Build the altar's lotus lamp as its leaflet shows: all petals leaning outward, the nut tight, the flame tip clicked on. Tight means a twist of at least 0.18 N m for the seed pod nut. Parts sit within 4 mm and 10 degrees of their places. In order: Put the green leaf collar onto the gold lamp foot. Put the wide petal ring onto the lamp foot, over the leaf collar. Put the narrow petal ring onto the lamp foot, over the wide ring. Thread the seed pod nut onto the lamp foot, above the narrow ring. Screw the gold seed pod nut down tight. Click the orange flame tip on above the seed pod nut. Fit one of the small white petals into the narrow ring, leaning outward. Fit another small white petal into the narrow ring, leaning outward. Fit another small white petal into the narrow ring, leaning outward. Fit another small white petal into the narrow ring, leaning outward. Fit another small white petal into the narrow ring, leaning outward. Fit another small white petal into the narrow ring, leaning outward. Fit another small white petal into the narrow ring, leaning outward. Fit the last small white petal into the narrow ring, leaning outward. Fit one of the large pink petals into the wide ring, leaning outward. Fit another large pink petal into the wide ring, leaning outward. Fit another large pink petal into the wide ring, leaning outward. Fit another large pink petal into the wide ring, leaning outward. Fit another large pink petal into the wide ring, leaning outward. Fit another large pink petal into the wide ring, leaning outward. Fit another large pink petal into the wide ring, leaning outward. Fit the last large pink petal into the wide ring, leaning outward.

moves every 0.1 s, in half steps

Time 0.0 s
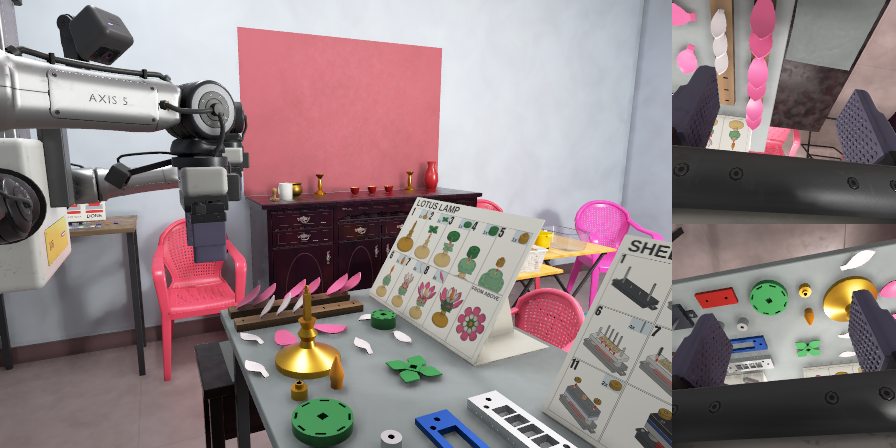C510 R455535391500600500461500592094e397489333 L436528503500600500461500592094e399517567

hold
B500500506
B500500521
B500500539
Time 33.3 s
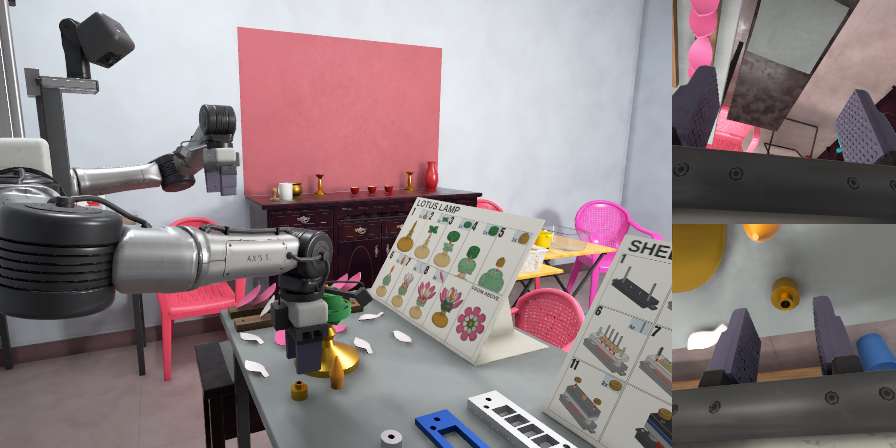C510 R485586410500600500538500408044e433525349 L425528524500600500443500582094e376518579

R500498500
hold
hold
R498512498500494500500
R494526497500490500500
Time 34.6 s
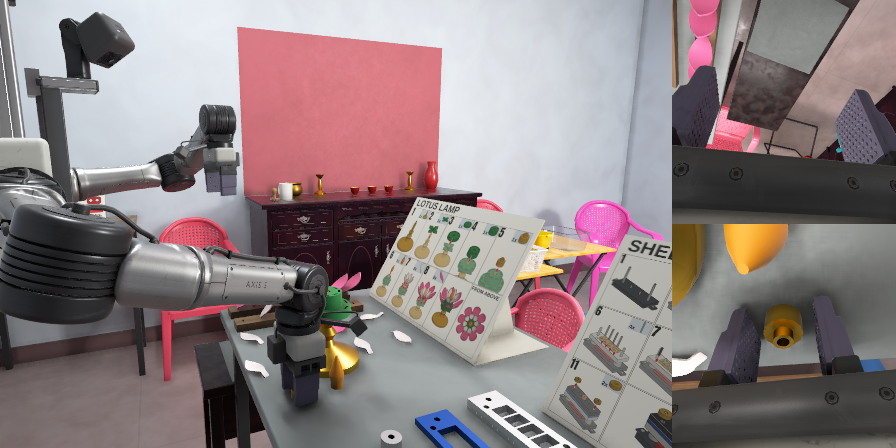C510 R484599409500600500545500411044e434527350 L425528524500600500443500582094e376518579

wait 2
R500500500500500500460
R500500500500500500460
R500500500500500500460
hold
R500500500500500500460
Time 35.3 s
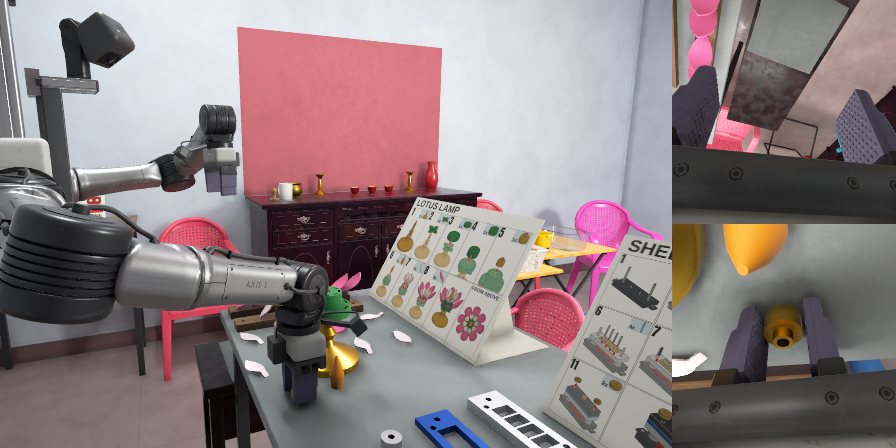C510 R484599409500600500546500411028e434527350 L425528524500600500443500582094e376518579

hold
hold
hold
R500492500
R500478500
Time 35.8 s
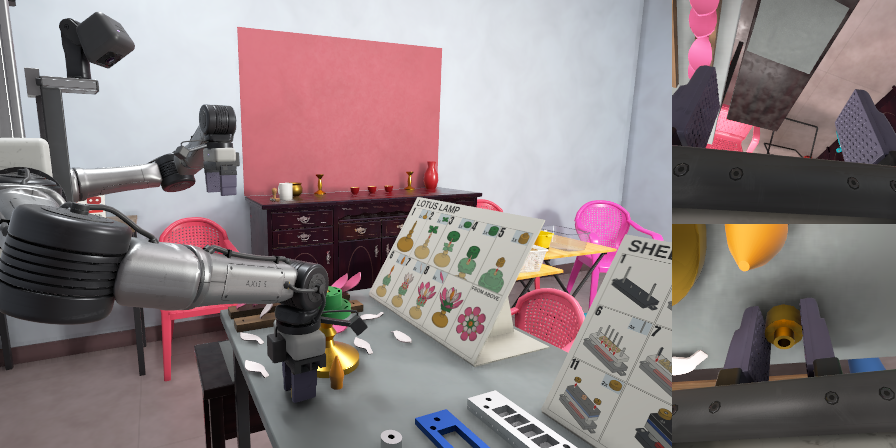C510 R484597409500600500546500411027e434527350 L425528524500600500443500582094e376518579

R499454506500498500500
R500426516
R498406530500496500500
R495392546500492500500
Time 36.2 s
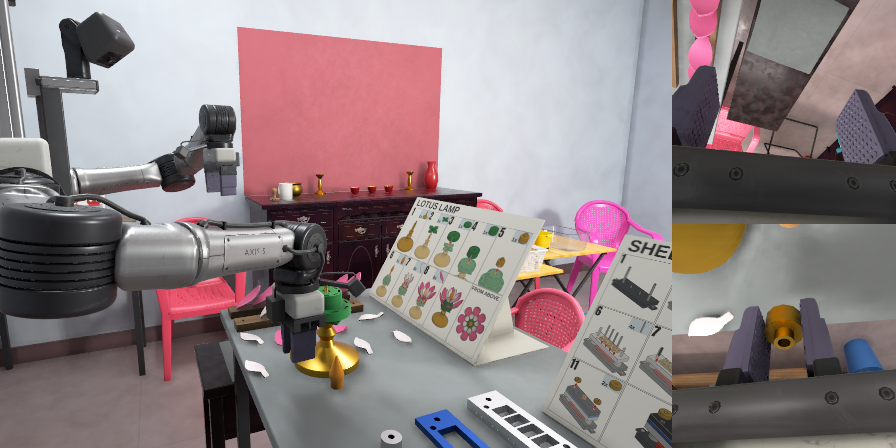C510 R483580414500600500548500412027e433525350 L425528524500600500443500582094e376518579

R503394561500488500500
R517404573500486502500
R536424580500482502500
R552444585500480500500e565482579
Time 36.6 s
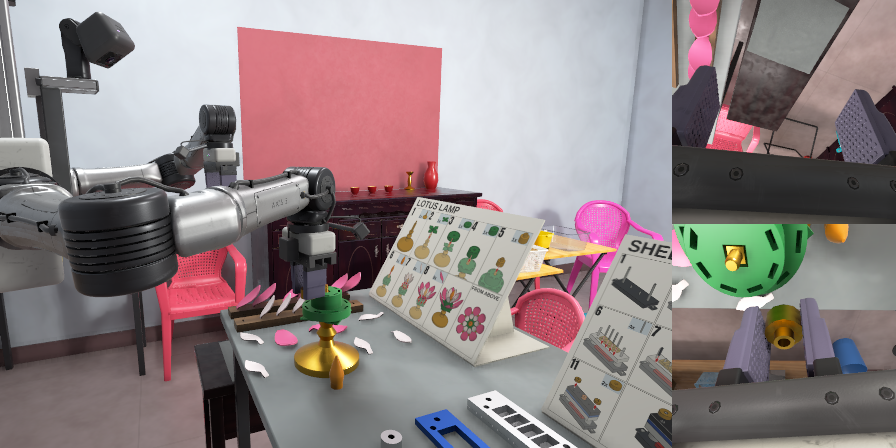C510 R488561430499600500558500419027e443523359 L425528524500600500443500582094e376518579

R548466572500482500500e554482571
R532488545500488500500
R513500520
R503502505
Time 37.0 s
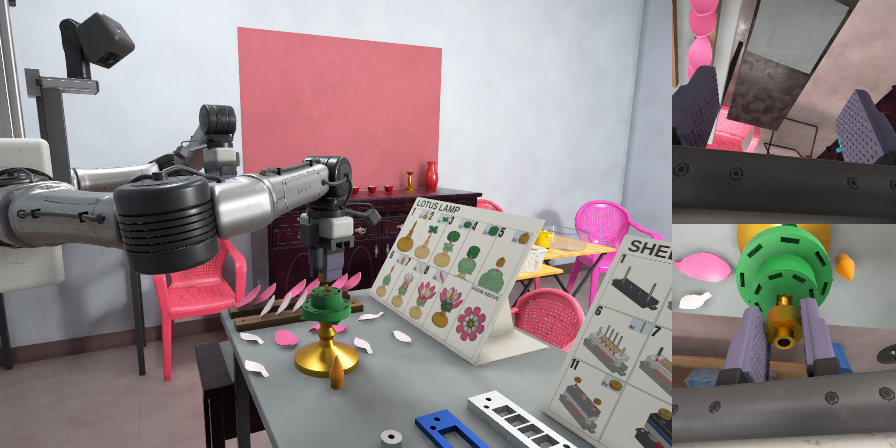C510 R494558439499600500564500423027e451521370 L425528524500600500443500582094e376518579

hold
hold
hold
R500504500
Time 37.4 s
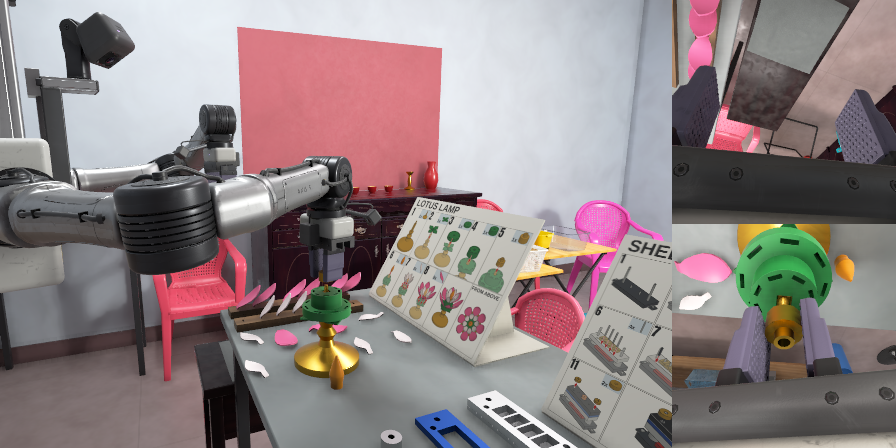C510 R494559439499600500564500423027e451521370 L425528524500600500443500582094e376518579

R502508500
R502512500498500498500
R502514502
R500514502
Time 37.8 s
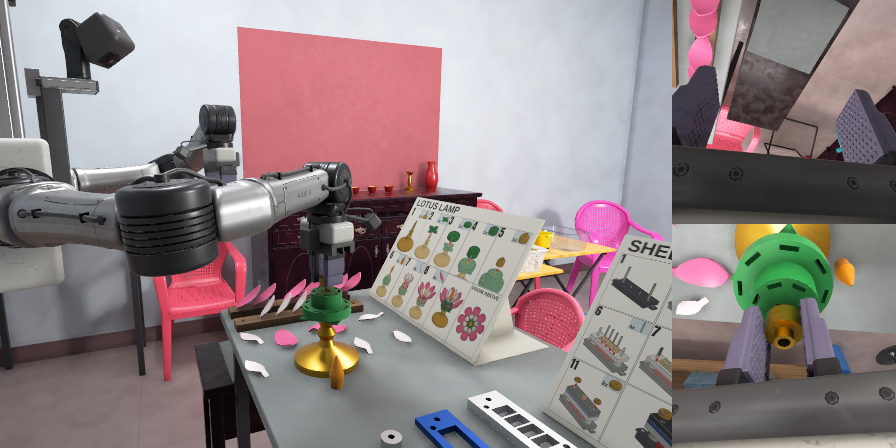C510 R494561439500600499564499423027e451521370 L425528524500600500443500582094e376518579

R500510500
hold
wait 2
R500500500
R500502500500508500500
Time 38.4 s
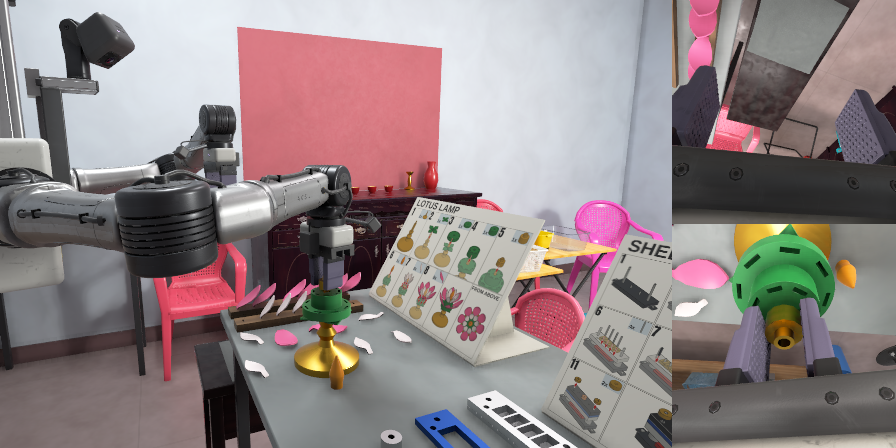C510 R494562439500600499564499423027e451522370 L425528524500600500443500582094e376518579

R500502500500548500500
R502502500500590500500
R502502500502610500500
R502502500500614498500e498498498
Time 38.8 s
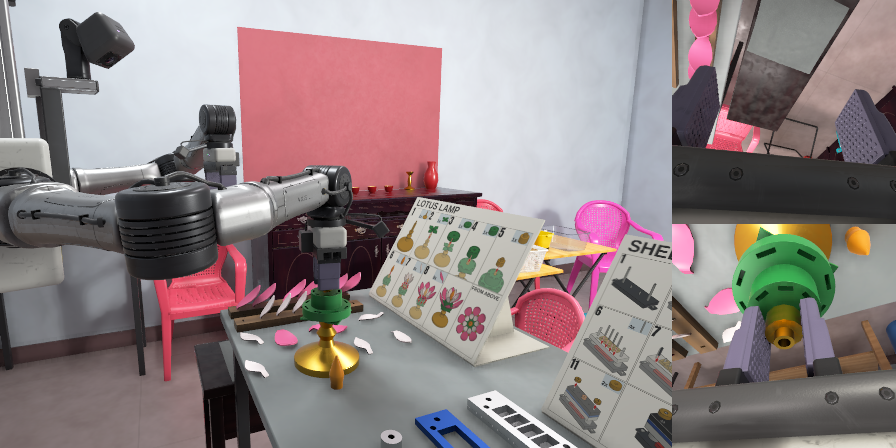C510 R494563439499600499513500401027e451522370 L425528524500600500443500582094e376518579

R500502500500614498500
R500502500500614500500
R500502500500616500500e498496500
R500502500500616498500
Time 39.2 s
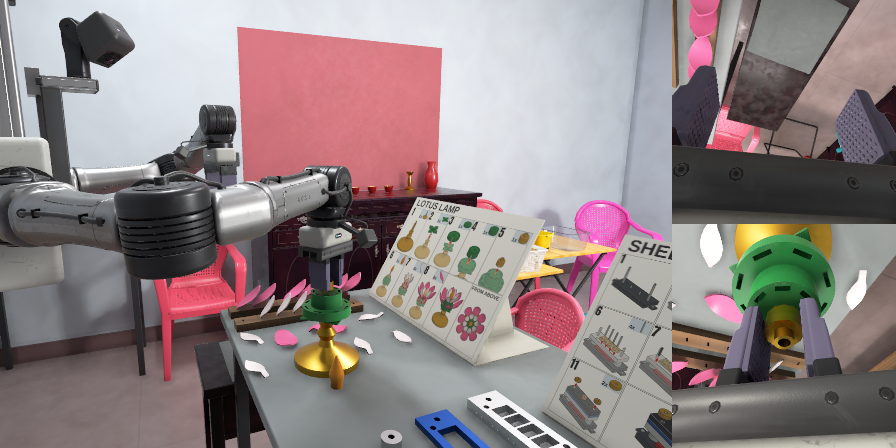C510 R494563439500600500433500426027e451522370 L425528524500600500443500582094e376518579

R500502500500614498500
R502502502502614498500
R502502502502616498500
R502502502500614498500e500494502
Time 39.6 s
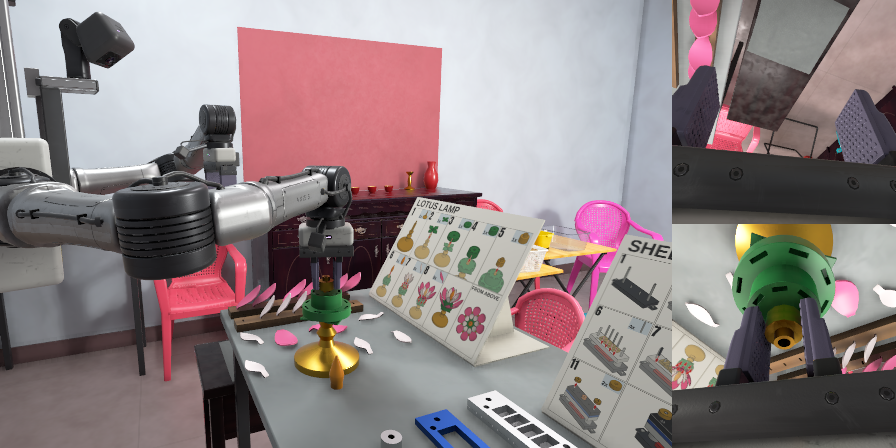C510 R494563439500600500400500504027e451522370 L425528523500600500443500582094e376518579

R502502502500614500500
R502502502500616498500
R502502502500614498500
R502502502502614498500
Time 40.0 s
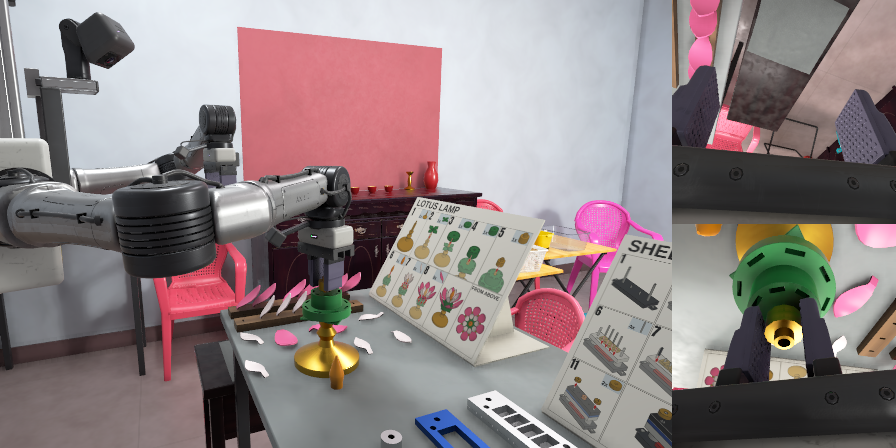C510 R494563439500600500437500578027e451522370 L425528524500600500443500582094e376518579

R502502502500616498500
R502502502500616498500e500492502
R502502502502614498500
R502502500500614498500
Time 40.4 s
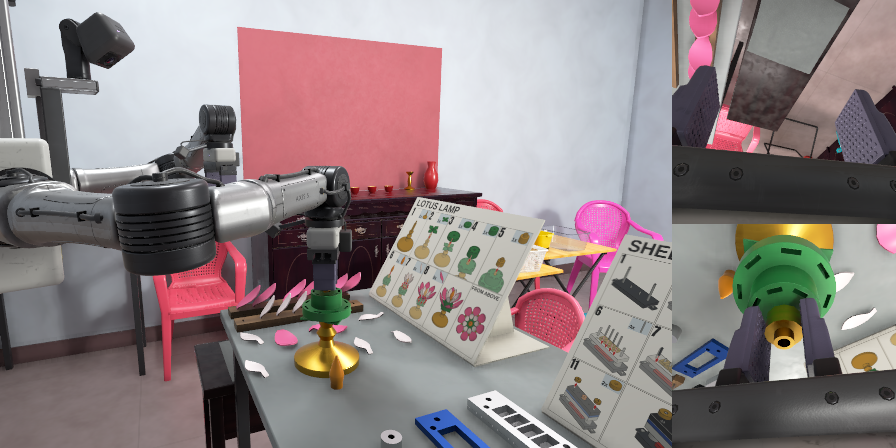C510 R494563439501600499519500598027e451521370 L425528524500600500443500582094e376518579

R502502500500614500500
R502502500502616498500
R502502500500616498500
R502502500500614500500e502498502
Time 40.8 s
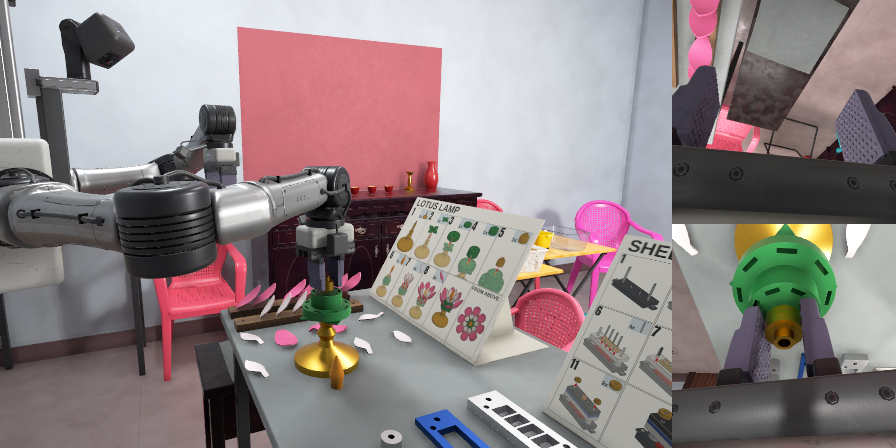C510 R494563439500600499587500549027e451522370 L425528524500600500443500582094e376518579

R502502500500614498500
R502502500500608498500
R502502500500568498500
hold
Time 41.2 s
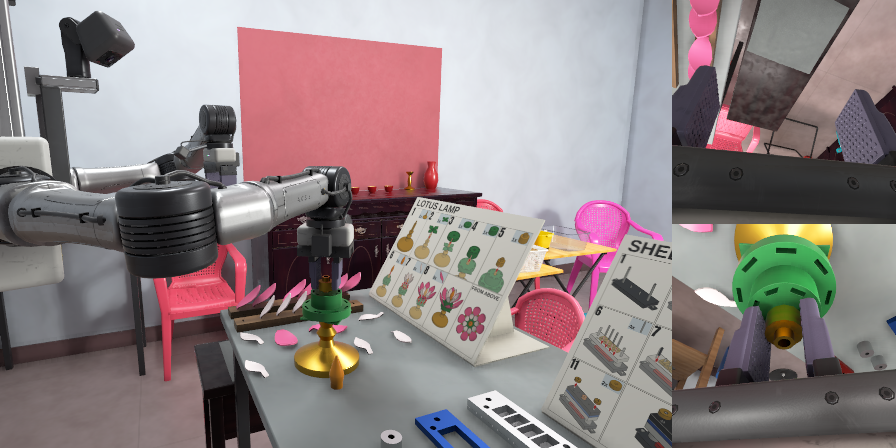C510 R494563439500600499598500480027e451522370 L425528524500600500443500582094e376518579

hold
hold
R502502500500500500510
R502502500500500500508
hold
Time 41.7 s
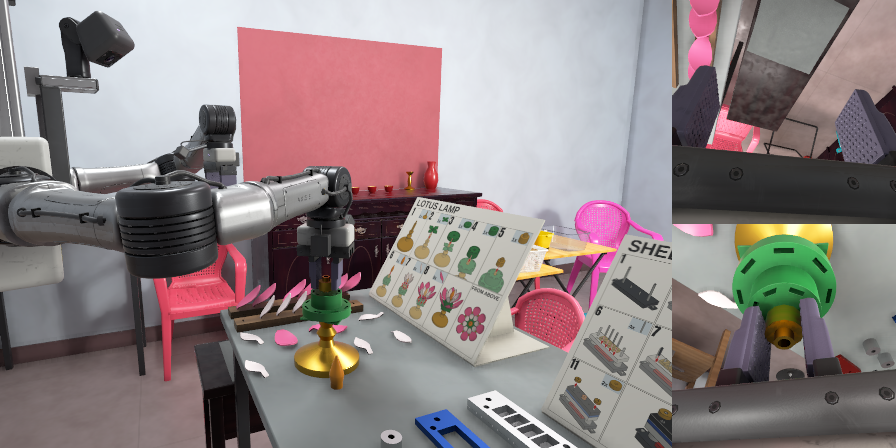C510 R494563439500600499597500478028e451522370 L425528524500600500443500582094e376518579

hold
hold
hold
R500500500500472500500
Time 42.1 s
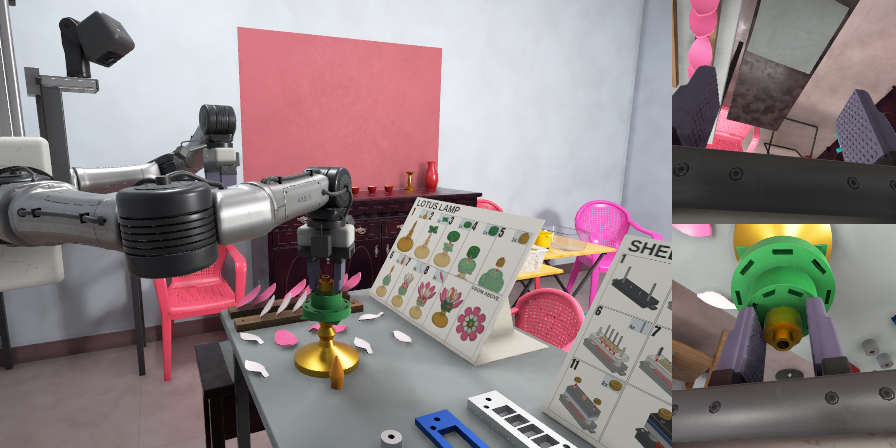C510 R494563439500600499598500481035e451522370 L425528524500600500443500582094e376518579

R500500500500426500500e498494500
R500500500500394500500
R500498500500384500500
R500498500500382500500
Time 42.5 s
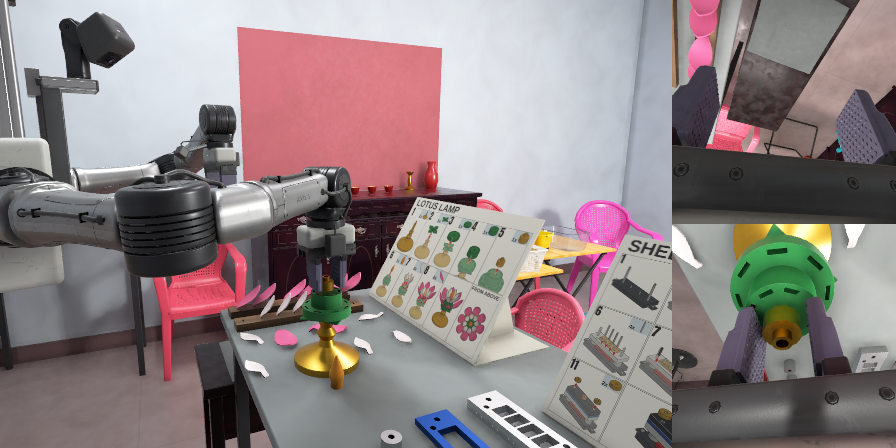C510 R494563439501600499584500555035e451522370 L425528524500600500443500582094e376518579

R500500500500382500500
R500500500500380500500e498494500
R500500500500382500500
R500500500498382500500
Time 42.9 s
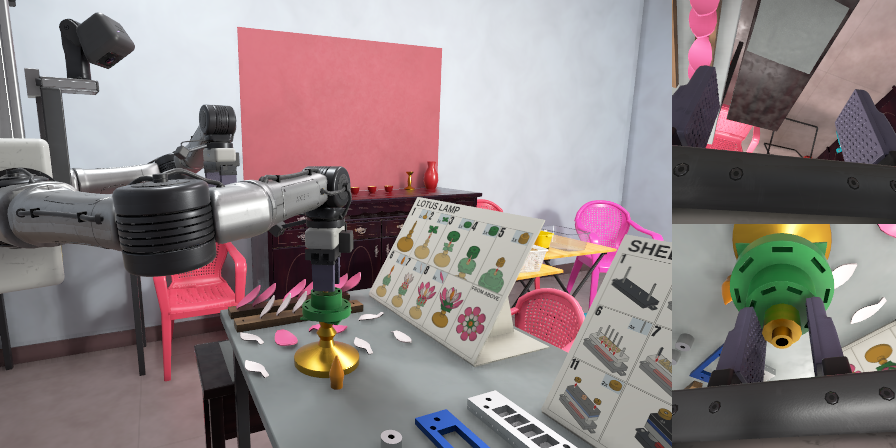C510 R495563439501600500510500600035e451521370 L425528524500600500443500582094e376518579

R498502500498382502500
R500500500500382502500
R500500500500382500500e500498500
R500500500500382500500
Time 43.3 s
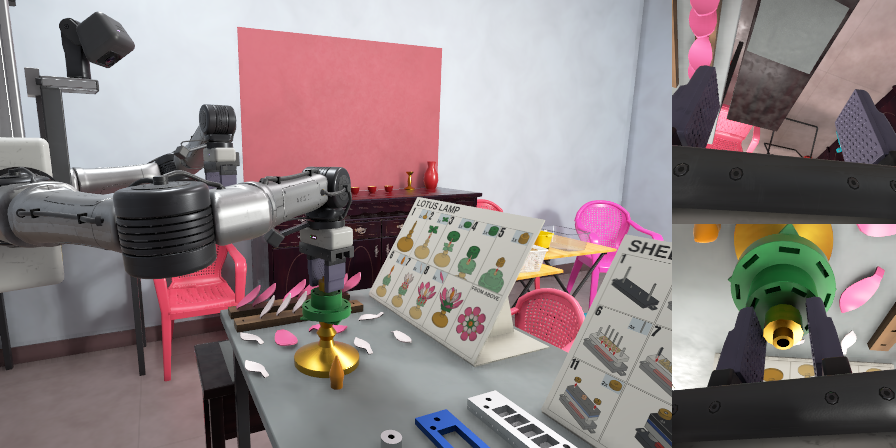C510 R494563439501600500428500570035e451522370 L425528524500600500443500582094e376518579

R500500500500382500500
R500500500498382500500
R500500498498382500500e500498502
R500500500500382500500
